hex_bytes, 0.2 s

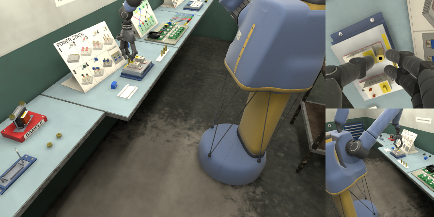R -193 650 1307, 1 100 0, -70 1 72, 17, tips 0 -21 176, 15 19 178, -15 19 178. Base. Camera 1579, 2 63 77, 100 -3 0

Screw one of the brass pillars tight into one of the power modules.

8057F78068037FF852F398008478038007CD8008007C57FE800800800
